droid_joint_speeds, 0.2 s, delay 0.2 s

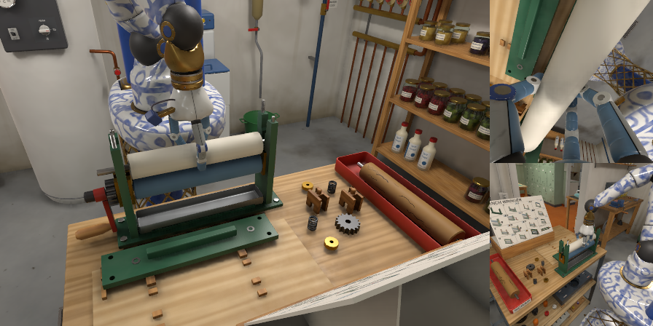R joints 61 28 73 128 -34 48 -145, 397 16 156, 0 3 -100, -100 1 0, 26, tips 0 -51 146, 5 3 146, -5 3 146. Torso joints 585. Base. Camera 987 -125 519, -77 34 -54, 39 92 2

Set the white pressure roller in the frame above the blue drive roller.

[0.01, -0.01, 0.01, 0.01, 0.00, 0.00, 0.00, 0.65, 0.000, 0.003, 0.009, 0.000, 0.000, 0.000, 0.000, 0.000, 0.000, 0.000, 0.000, 0.000, 0.00]
